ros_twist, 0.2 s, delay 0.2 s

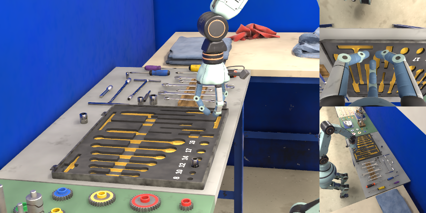R 335 190 867, 0 1 -100, 37 93 1, 17, tips 0 -18 146, 14 8 145, -14 8 145. Base. Camera -78 1600 1423, 36 -87 -34, -93 -37 -5

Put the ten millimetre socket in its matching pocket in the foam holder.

twist: {linear: {x: 0.028, y: -0.270, z: -0.005}, angular: {x: 0.00, y: 0.00, z: 0.00}}
gripper: {position: 0.023}
thumb: {thumb_x: 0.000, thumb_y: 0.000, thumb_z: 0.000}
index: {index_x: 0.000, index_y: 0.000, index_z: 0.000}
middle: {middle_x: 0.000, middle_y: 0.000, middle_z: 0.000}
cmd_vel: {linear: {x: 0.000, y: 0.000}, angular: {z: 0.00}}
